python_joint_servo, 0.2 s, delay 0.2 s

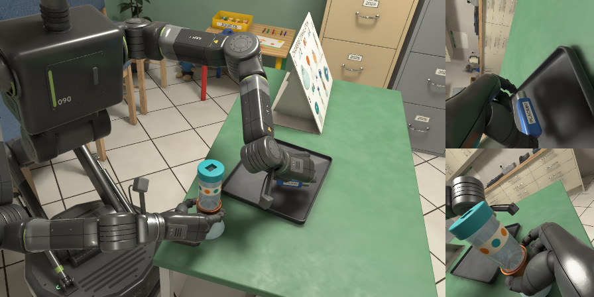R joints 47 16 -35 87 -97 51 -150, 543 65 76, -33 88 -34, 94 35 0, 35, tips 15 13 125, 15 80 125, 6 45 63, -10 42 56, -22 41 51. L joints 106 25 -118 70 61 -100 73, 598 331 47, -40 49 -77, -75 -66 -3, 56, tips 15 2 125, 15 -95 126, 6 -44 68, -10 -40 60, -21 -40 54. Torso joints 184. Base. Camera 986 -378 729, -54 58 -61, 70 71 6
right.servo_j([0.820, 0.280, -0.608, 1.516, -1.691, 0.891, -2.617])
right.gripper.move(0.035)
right.move_thumb(0.015, 0.013, 0.125)
right.move_index(0.015, 0.080, 0.125)
right.move_middle(0.006, 0.045, 0.063)
right.move_ring(-0.010, 0.042, 0.056)
right.move_little(-0.022, 0.041, 0.051)
left.servo_j([1.846, 0.435, -2.060, 1.220, 1.065, -1.741, 1.281])
left.gripper.move(0.056)
left.move_thumb(0.015, 0.002, 0.125)
left.move_index(0.015, -0.095, 0.126)
left.move_middle(0.006, -0.044, 0.068)
left.move_ring(-0.010, -0.040, 0.060)
left.move_little(-0.021, -0.040, 0.054)
torso.move(0.184)
base.move(0.000, 0.000, 0.000)

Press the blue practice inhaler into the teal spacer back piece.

right.servo_j([0.818, 0.278, -0.609, 1.513, -1.692, 0.891, -2.620])
right.gripper.move(0.020)
right.move_thumb(0.015, 0.037, 0.121)
right.move_index(0.018, 0.056, 0.121)
right.move_little(-0.021, 0.041, 0.052)
left.servo_j([1.963, 0.580, -1.934, 1.468, 1.150, -1.650, 1.326])
left.gripper.move(0.042)
left.move_thumb(0.015, -0.021, 0.125)
left.move_index(0.016, -0.072, 0.126)
left.move_middle(0.006, -0.044, 0.063)
left.move_ring(-0.010, -0.041, 0.057)
left.move_little(-0.021, -0.041, 0.051)
